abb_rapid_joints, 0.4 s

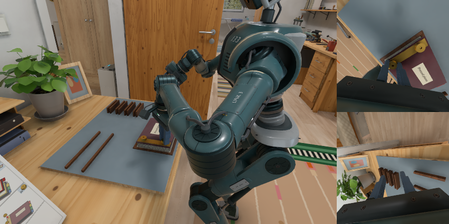R joints 39 35 -55 137 17 -99 -30, 426 -110 898, 70 9 -71, -70 -10 -70, 40. L joints 50 67 -62 134 -108 93 106, 316 247 832, 0 0 -100, 69 -73 0, 21. Torso joints 338. Base. Camera 172 791 1255, 21 -85 -48, -97 -25 3
T_ROB_R: MoveAbsJ [39.2,35.2,-55.4,137.0,17.0,-99.1,-30.3], vmax, fine, tool0;
T_ROB_R: g_MoveTo 40.1;
T_ROB_L: MoveAbsJ [49.7,66.6,-62.3,133.8,-107.6,92.9,106.4], vmax, fine, tool0;
T_ROB_L: g_MoveTo 20.8;
Set_torso [338.2];
Set_base [0.0,0.0,0.0];

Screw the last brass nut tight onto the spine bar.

T_ROB_R: MoveAbsJ [39.3,35.1,-55.3,137.1,17.1,-99.3,-30.4], vmax, fine, tool0;
T_ROB_L: MoveAbsJ [53.5,67.2,-66.3,133.8,-106.7,91.7,58.0], vmax, fine, tool0;
T_ROB_L: g_MoveTo 0.5;
Set_torso [337.3];
Set_base [-0.2,0.0,0.0];
